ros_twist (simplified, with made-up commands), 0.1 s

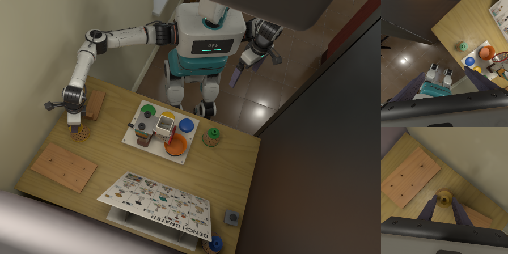R 428 -676 101, 1 -26 -97, -100 -3 0, 48. L 400 60 359, 0 0 -100, 50 -87 0, 128. Base. Camera 944 -368 1171, -38 18 -91, 17 98 13

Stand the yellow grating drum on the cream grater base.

right_twist: {linear: {x: -0.002, y: -0.001, z: -0.024}, angular: {x: 0.00, y: 0.00, z: 0.00}}
right_gripper: {position: 0.048}
left_twist: {linear: {x: 0.000, y: 0.000, z: 0.000}, angular: {x: 0.00, y: 0.00, z: 0.00}}
left_gripper: {position: 0.128}
cmd_vel: {linear: {x: 0.000, y: 0.000}, angular: {z: 0.00}}
